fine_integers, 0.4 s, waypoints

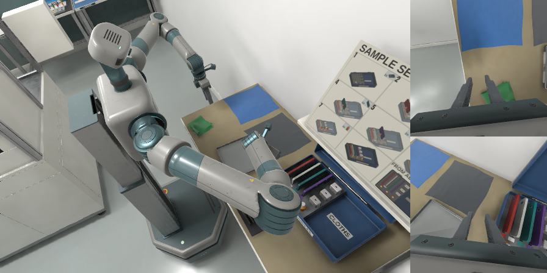R 522 -269 109, 47 18 -86, 35 -94 0, 38. L 429 252 88, 9 -9 -99, 1 -100 9, 38. Base. Camera 135 -803 1078, 12 63 -77, 90 -40 -18
52189,-26910,10913,-28989,-5206,-7792,3761,42916,25194,8835,30484,200,1368,3761,0,0,0

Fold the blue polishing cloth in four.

51959,-11763,10635,-29615,-1407,-9637,3761,48130,26396,7723,30384,92,6456,3761,-1,-1,0
